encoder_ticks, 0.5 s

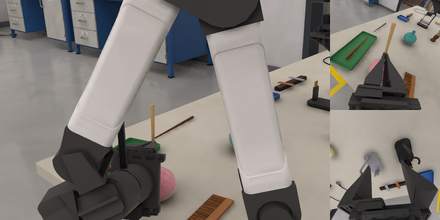R joints 1 27 73 83 91 0, 398 -296 916, -4 -2 -100, -2 100 -2, 75. L joints -55 13 138 56 21 62, 310 353 899, 67 -67 -32, -71 -71 0, 4. Camera -254 651 1206, 81 -47 -36, -52 -85 -5
2064,2356,2874,2989,3087,2051,75,1428,2194,3619,2681,2284,2756,4

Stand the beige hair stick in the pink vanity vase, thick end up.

2064,2356,2874,2989,3087,2051,75,1421,2232,3624,2656,2283,2739,29
